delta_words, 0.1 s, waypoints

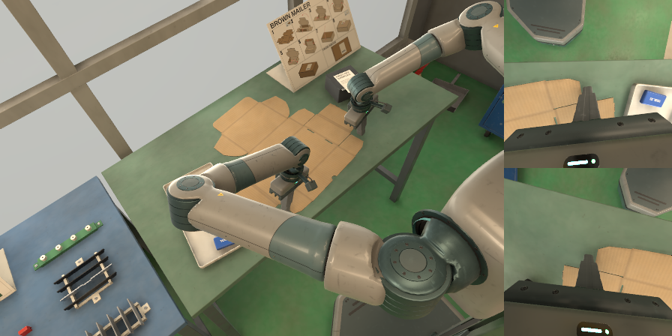R 284 992 839, 15 98 15, -68 21 -70, 0. L -16 994 532, -14 98 -15, -68 -21 -70, 0. Base. Camera 1869, -10 81 58, 99 13 0

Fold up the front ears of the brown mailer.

R down 14 L left 2 down 14 tipaway 0 B500500500
